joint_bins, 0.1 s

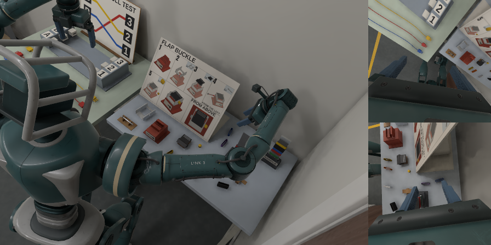R joints 99 74 -91 56 -63 99 -88, 455 -530 174, 11 48 -87, 97 -25 -1, 59. L joints 119 31 -81 85 115 -115 61, 433 145 361, 0 0 -100, 0 -100 0, 110. Torso joints 322. Base. Camera -277 -399 1011, 60 9 -80, 28 -95 11

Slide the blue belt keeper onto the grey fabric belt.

115 121 128 118 134 120 117 137 128 128 128 128 128 128 128 255 128 128 128 128
